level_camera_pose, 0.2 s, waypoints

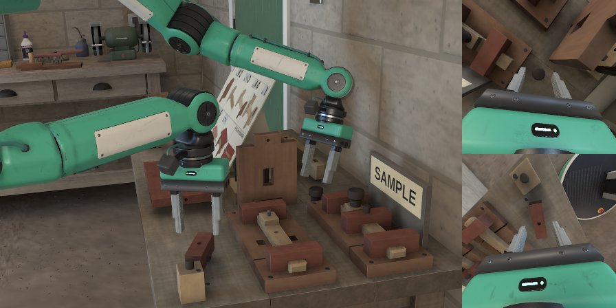R -72 411 892, 0 100 0, -98 0 21, 56. L 178 427 1182, -25 94 -21, -65 0 76, 56. Base. Camera 495, -1 30 95, 100 4 0
R482603473500600500402500521056 L544607545475594479435500576056 B500500500

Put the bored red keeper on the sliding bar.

R482608473500600500402500521056
